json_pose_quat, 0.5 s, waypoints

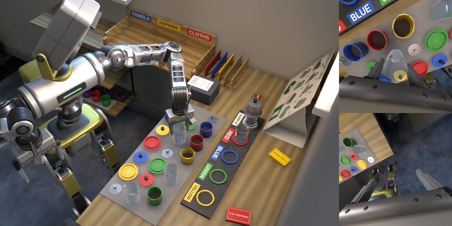R 287 -227 349, 0 0 -100, 0 -100 0, 110. L 330 326 106, 0 0 -100, -41 -91 0, 59. Base. Camera 994 -351 1209, -50 47 -73, 69 72 -2
{"right": {"position": [0.287, -0.227, 0.349], "rotation": [0.000, 1.000, 0.000, 0.000], "gripper": 0.110}, "left": {"position": [0.330, 0.326, 0.106], "rotation": [0.001, -0.978, 0.208, 0.000], "gripper": 0.059}, "base": [0.000, 0.000, 0.000]}

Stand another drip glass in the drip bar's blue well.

{"right": {"position": [0.287, -0.228, 0.348]}, "left": {"position": [0.404, 0.358, 0.167], "rotation": [0.001, -0.978, 0.207, 0.000], "gripper": 0.053}}
